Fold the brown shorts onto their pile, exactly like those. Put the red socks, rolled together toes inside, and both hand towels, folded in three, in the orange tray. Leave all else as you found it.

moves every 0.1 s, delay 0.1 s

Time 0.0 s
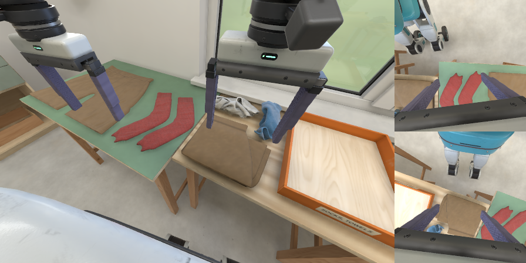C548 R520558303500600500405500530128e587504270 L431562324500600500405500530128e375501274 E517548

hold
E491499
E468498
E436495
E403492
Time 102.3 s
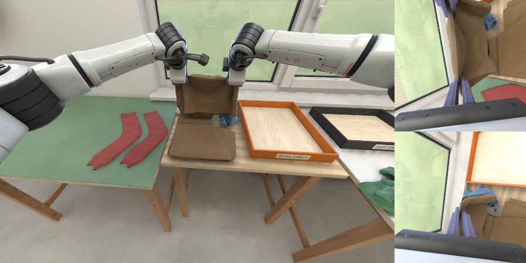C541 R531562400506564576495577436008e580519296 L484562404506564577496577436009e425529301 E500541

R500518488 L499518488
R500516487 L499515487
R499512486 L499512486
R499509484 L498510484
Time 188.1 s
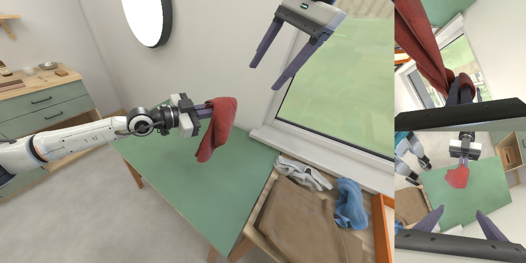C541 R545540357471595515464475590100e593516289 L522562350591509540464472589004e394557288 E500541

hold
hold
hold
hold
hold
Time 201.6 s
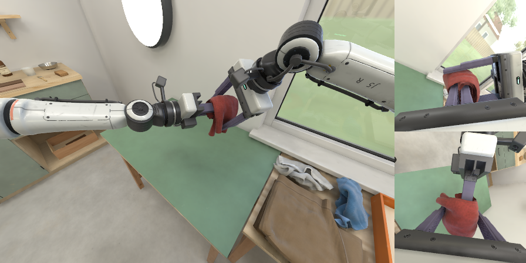C541 R513568349462581545473443578086e603534287 L522562350588517544540423450004e396533291 E500541

R499500502
R499500502500500500490
hold
R499500501500500500494
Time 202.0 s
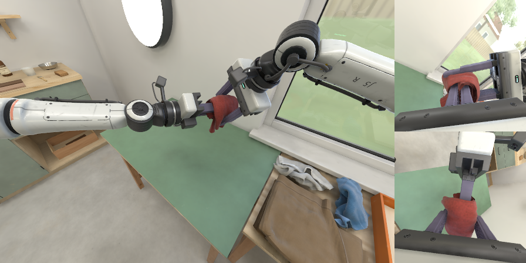C541 R512568350462581545473443578063e603534287 L522562350588517544540423450004e396533291 E500541

R499499501
hold
R500500501
hold
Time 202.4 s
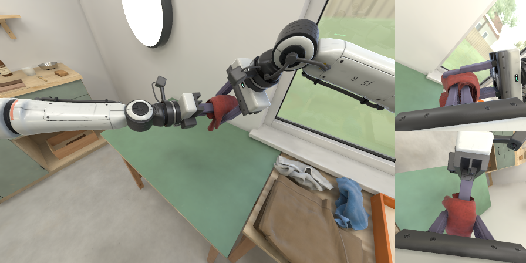C541 R512568351462581545473443578057e602534288 L522562350588517544540423450004e396533291 E500541

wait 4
R500500500500500500490 L500500500500500500510
R500500500500500500490 L500500500500500500506
R500500500500500500490
hold
hold
hold
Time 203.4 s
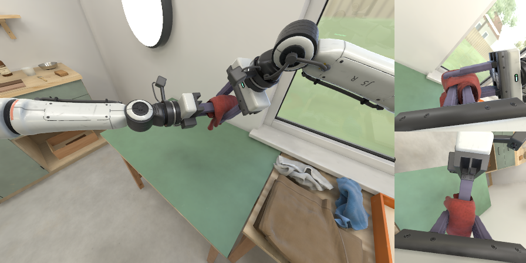C541 R512568351462581545473443578048e602534287 L522562350588517544540423450010e396533291 E500541

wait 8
R501500501
R503501501
R505501502
R507501504
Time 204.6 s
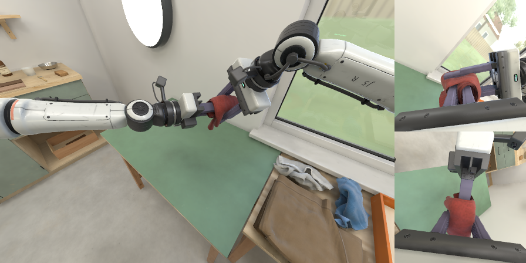C541 R513568351462581545473443578048e603534287 L522562350588518543540423450010e396533291 E500541

R510502505
R511502505
R510502505
R508501504
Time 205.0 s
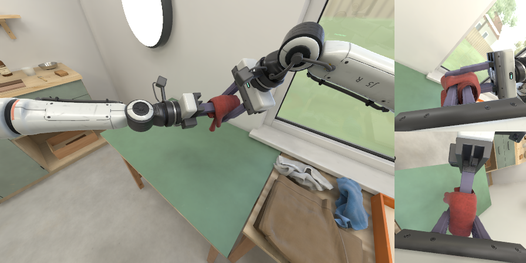C541 R516569353462581545473444578047e604535286 L522562350588518543540423450010e396533291 E500541

R506501503 L499500500
R504501502
R503501501
hold
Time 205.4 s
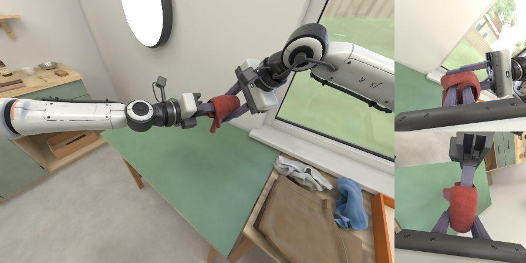C541 R518569354462581545473443578047e605535285 L522562350588517544540423450010e396533291 E500541

R500500500
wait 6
R500500499500500500509
R500500500
hold
hold
